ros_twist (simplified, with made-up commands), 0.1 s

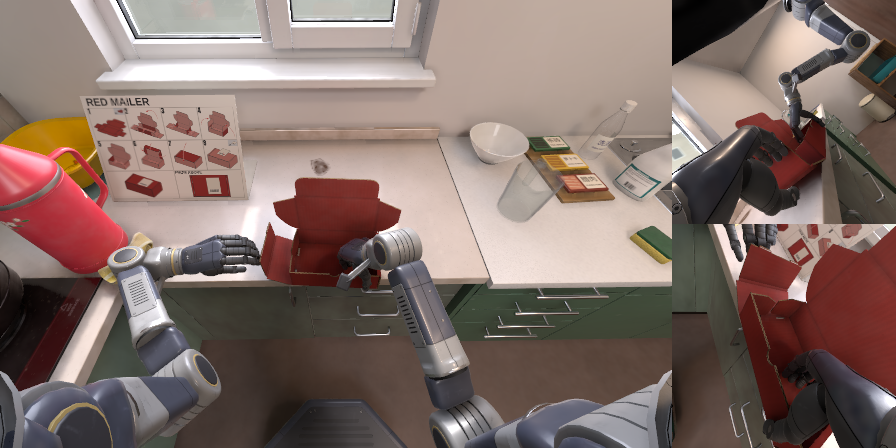R 447 -49 822, -8 -11 -99, 79 60 -13, 63, tips 16 6 124, 18 85 125, 4 85 125, -12 81 121, -27 83 110. L 449 211 866, 26 -68 -69, 0 71 -70, 46, tips 14 -18 124, 20 -80 126, 5 -79 127, -12 -77 122, -28 -79 109. Base. Head 0 52. Camera 106 1 1467, 62 0 -79, 0 -100 0

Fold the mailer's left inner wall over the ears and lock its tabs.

right_twist: {linear: {x: 0.000, y: 0.000, z: 0.000}, angular: {x: 0.00, y: 0.00, z: 0.00}}
right_gripper: {position: 0.063}
right_thumb: {thumb_x: 0.000, thumb_y: 0.000, thumb_z: 0.000}
right_index: {index_x: 0.000, index_y: 0.000, index_z: 0.000}
right_middle: {middle_x: 0.000, middle_y: 0.000, middle_z: 0.000}
right_ring: {ring_x: 0.000, ring_y: 0.000, ring_z: 0.000}
right_little: {little_x: 0.000, little_y: 0.000, little_z: 0.000}
left_twist: {linear: {x: 0.022, y: -0.127, z: 0.029}, angular: {x: 0.00, y: 0.41, z: -0.43}}
left_gripper: {position: 0.048}
left_thumb: {thumb_x: 0.000, thumb_y: 0.000, thumb_z: 0.000}
left_index: {index_x: 0.000, index_y: 0.000, index_z: 0.000}
left_middle: {middle_x: -0.013, middle_y: 0.023, middle_z: -0.011}
left_ring: {ring_x: 0.000, ring_y: 0.000, ring_z: 0.000}
left_little: {little_x: 0.000, little_y: 0.000, little_z: 0.000}
cmd_vel: {linear: {x: 0.000, y: 0.000}, angular: {z: 0.00}}
head: {pan: 0.00, tilt: 0.00}
